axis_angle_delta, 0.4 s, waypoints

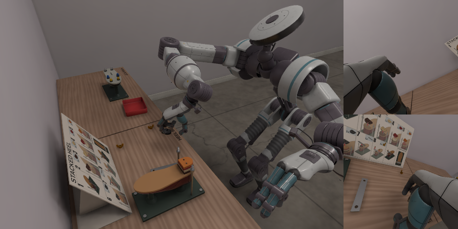R 725 7 109, 3 0 -100, 80 -60 2, 37, tips 22 19 142, 23 97 143, 9 54 93. L 743 561 279, 61 9 -78, -78 -11 -62, 119, tips 21 14 152, 30 -130 154, 6 -130 154. Base. Camera 1097 731 761, -38 -74 -56, -88 47 -3

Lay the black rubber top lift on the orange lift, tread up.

right position: -3.7 -13.8 -6.8; rotation: -0.01 0.04 -1.00 22.1; gripper: 3.6; thumb: 0.0 0.0 0.0; index: 0.0 0.0 0.0; middle: 0.0 0.0 0.0
left position: 0.0 0.1 0.1; rotation: 0.62 -0.51 0.60 0.1; thumb: 0.0 0.0 0.0; index: 0.0 0.0 0.0; middle: 0.0 0.0 0.0
base: 0.0 0.0 0.0
